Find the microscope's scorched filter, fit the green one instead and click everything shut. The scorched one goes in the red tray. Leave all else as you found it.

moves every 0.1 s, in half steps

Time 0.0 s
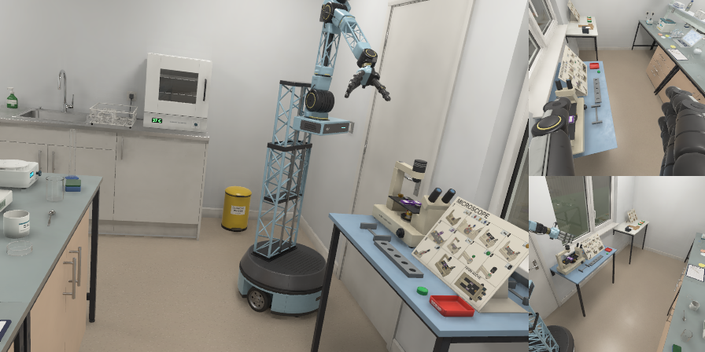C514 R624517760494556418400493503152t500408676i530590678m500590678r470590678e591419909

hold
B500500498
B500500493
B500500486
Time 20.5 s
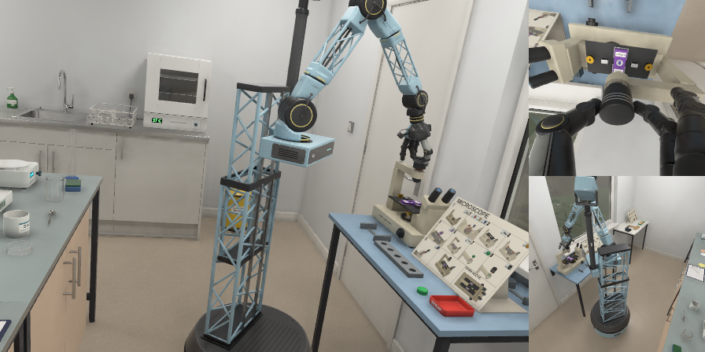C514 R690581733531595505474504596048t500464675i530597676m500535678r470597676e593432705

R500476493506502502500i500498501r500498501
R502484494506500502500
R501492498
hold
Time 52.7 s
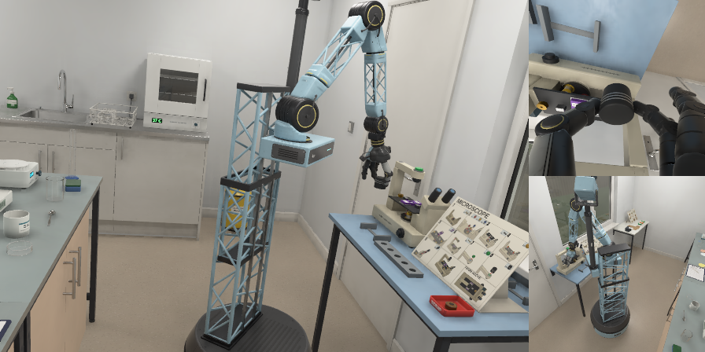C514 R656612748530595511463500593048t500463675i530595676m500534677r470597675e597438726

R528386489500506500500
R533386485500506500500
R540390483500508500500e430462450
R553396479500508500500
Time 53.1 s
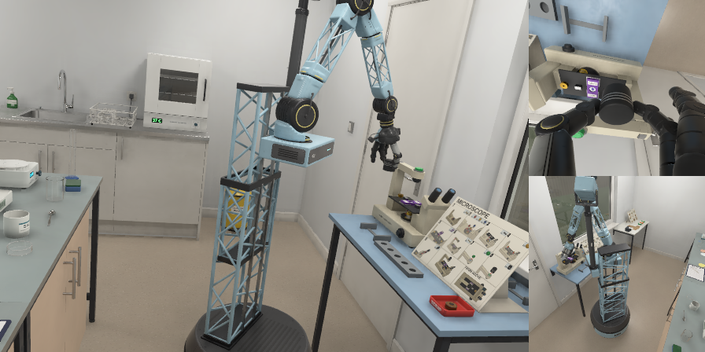C514 R662589745530595511467500595048t500463675i530595676m500534678r470596676e581428713

R567414473499506502500
R586438464499506502500
R597464460500506500500
R601486458498506499500
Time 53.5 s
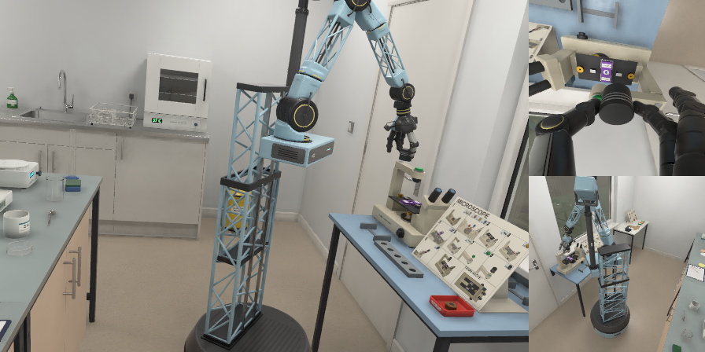C514 R677575739530595509471500596048t500463675i530595676m500534678r470596676e580427708

R585504463498504499500
R556522474
R528524486501502498500
R511514496
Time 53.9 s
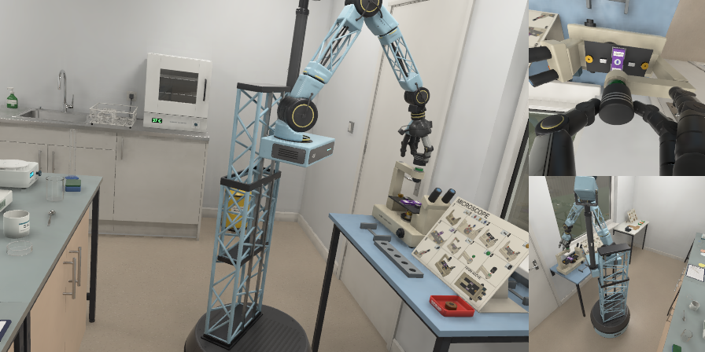C514 R690578733530595508473500596048t500463675i530595676m500534678r470596676e590430707

hold
hold
R500508500500500500500
R500516500502500501500
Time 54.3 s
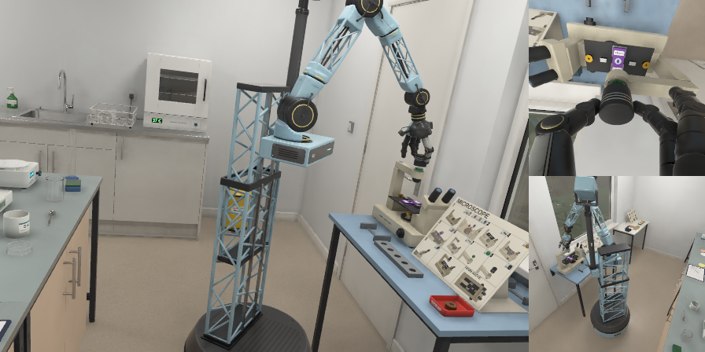C514 R690579733530595508474500596048t500463675i530595676m500534678r470596676e591431707

R500522500
R500520500
R497518500
R498516499
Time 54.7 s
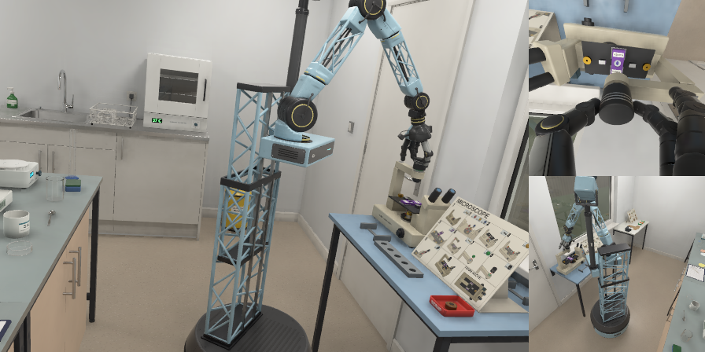C514 R690583733530595509474499596048t500463675i530595676m500534678r470596676e594432707

R498518499
R500520500
R500522500
R498526499e516510512
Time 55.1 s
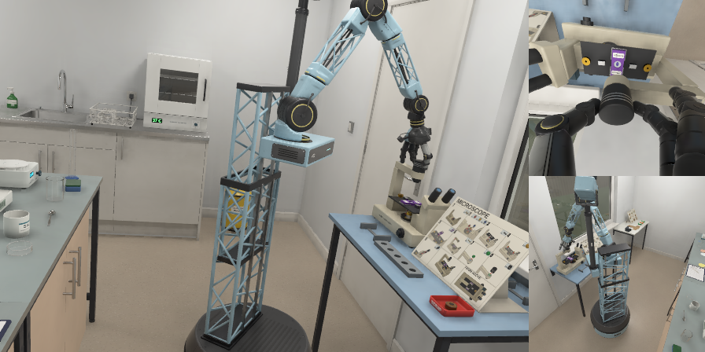C514 R690586733531595509474499596048t500463675i530595676m500534677r470596676e596433708

R498526499
R497520500
R497510500
R497498500
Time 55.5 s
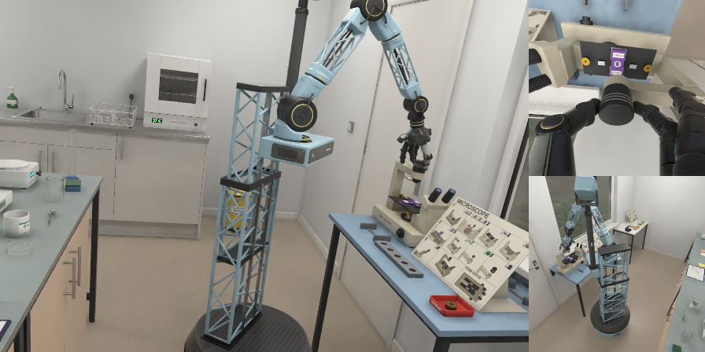C514 R690586733531595510474499597048t500463675i530595676m500534677r470596676e596433708

R498492503496500502500
R498488503494500501500
R498490503496500499500
hold
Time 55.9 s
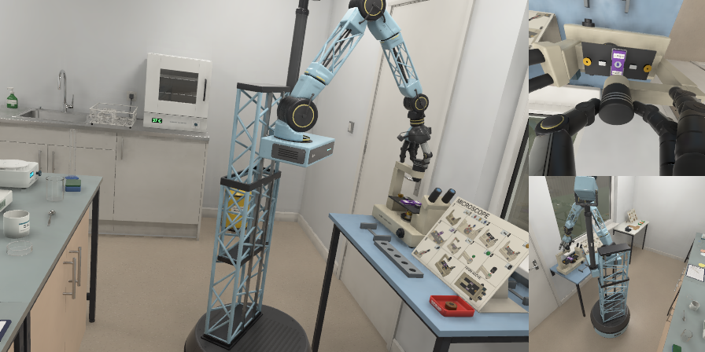C514 R690585733530595507474501597048t500463675i530595676m500534677r470596676e594433710

R500496500
hold
hold
R498500499502500501500t500528491m500458483
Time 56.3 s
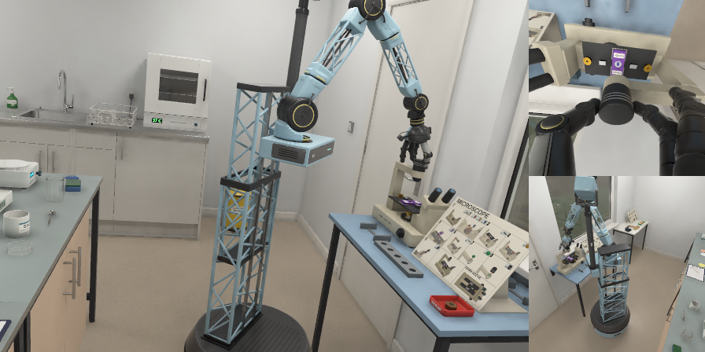C514 R690585733530595507474501597048t500463675i530595676m500534677r470596676e594433710

R500504497504500501500t500512497m500481495
Rt500499500m500500501
Rm500501500
R498500499
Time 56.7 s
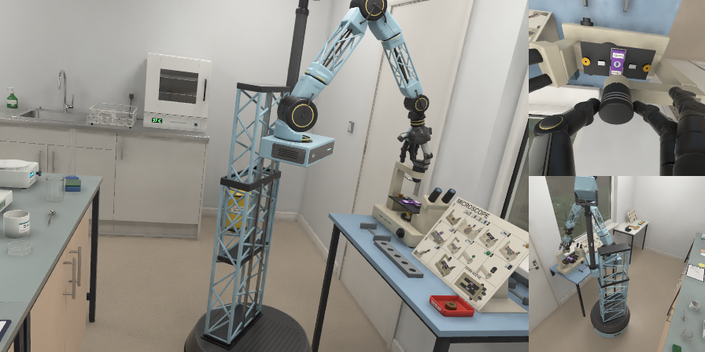C514 R690585733530595509474499596053t500460676i530595676m500536678r470596676e595433708

R498498499t500500499
R498484499t500499500m500501500
R498464499t500494500i500507497m500506500r500507497
R496438499t500489500i500518490m500511499r500516491
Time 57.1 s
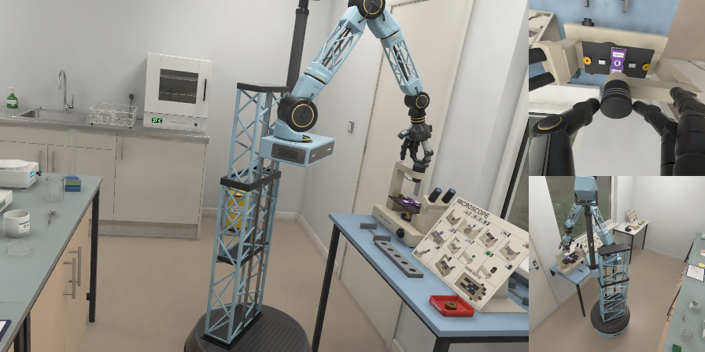C514 R690581733530595509474499596059t500457675i530599674m500540678r470600674e593432708

R491420498t500488500i500520489m500512500r500516490
R473412493t500488500i500518488m500512500r500513491
R455416487t500489500i500512490m500511500r500513490
R440428480t500488500i500505496m500511500r500511491
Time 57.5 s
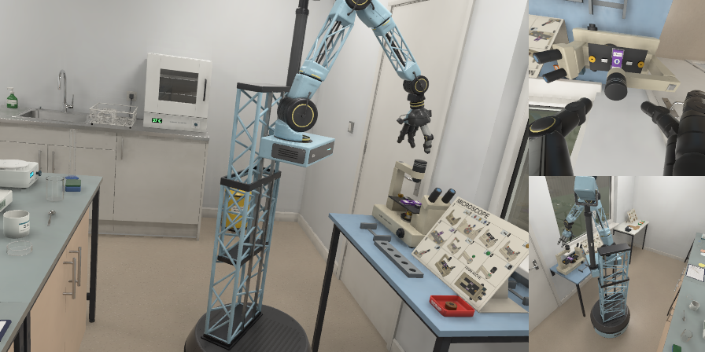C514 R684564731530595509474499596087t500443676i530618663m500554678r470618662e579426704

R435440480t500488500i500507494m500511500r500508493
R443458483t500488500m500511500
R460470487t500488500m500511500
R478486493t500488500m500511500r500501499
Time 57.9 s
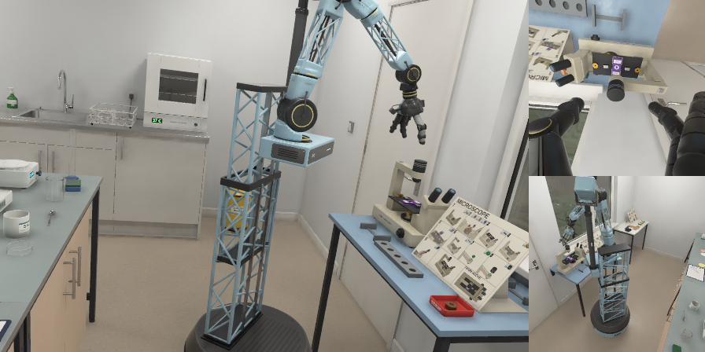C514 R673556729530595509474499596115t500430676i530623658m500568678r470624657e563421699

Rt500488500m500511500
Rt500488500m500511500
Rt500489500m500511500
Rt500488500i500501499m500511500
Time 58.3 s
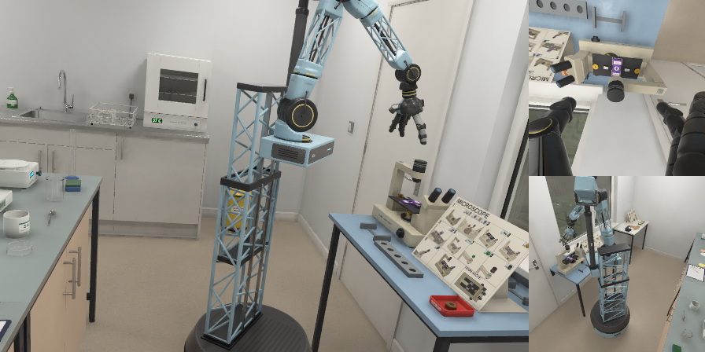C514 R673556729530595509474499596144t500416676i530623658m500583678r470624657e562421699

Rt500494501m500510500
Rt500496501
Rt500496500i500502498m500502500
hold
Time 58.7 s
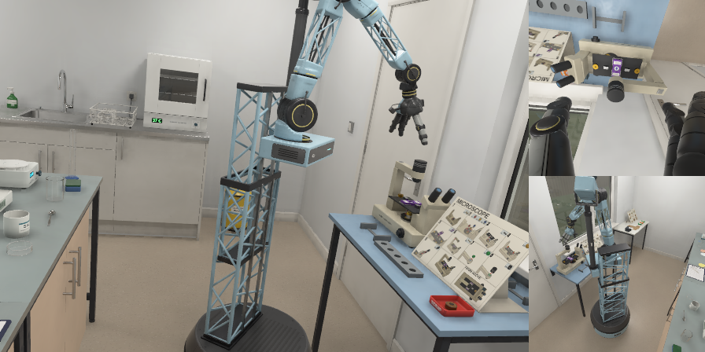C514 R673556729530595509474499596152t500408676i530623659m500591678r470624657e562421699

hold
hold
Ri500503497
hold
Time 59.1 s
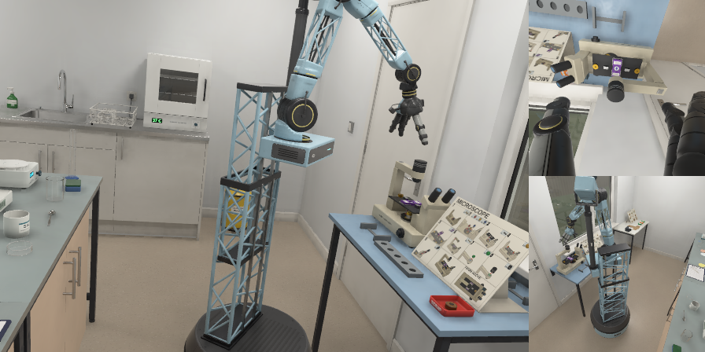C514 R673556729530595509474499596152t500407676i530623659m500591678r470624657e562421699

Rt500501500
hold
hold
hold
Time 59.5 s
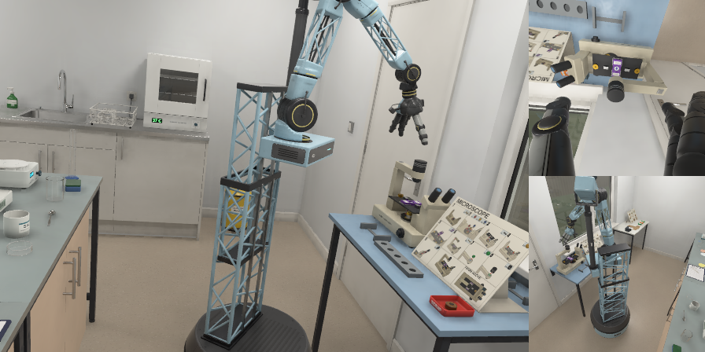C514 R673556729530595509474499596152t500408676i530622659m500591678r470624657e562421699

done
